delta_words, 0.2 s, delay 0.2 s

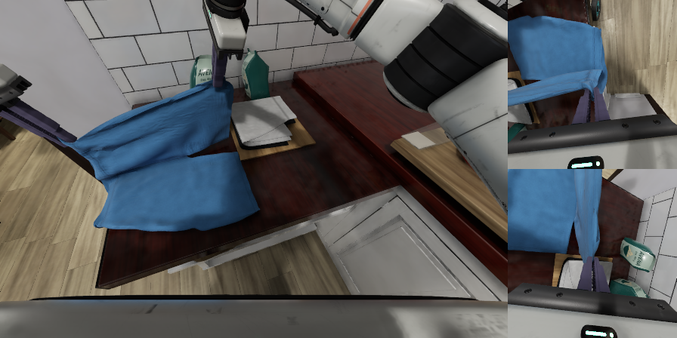R -96 202 457, -27 90 35, -29 -42 86, 3. L -496 303 338, 26 96 9, -91 27 -30, 9. Base. Head 0 52. Camera 1321, 0 78 62, 100 0 0

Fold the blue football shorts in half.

R right 3 away 2 cw 1 close 3 L left 3 down 2 near 3 tipleft 1 close 5 B500500500 E500500
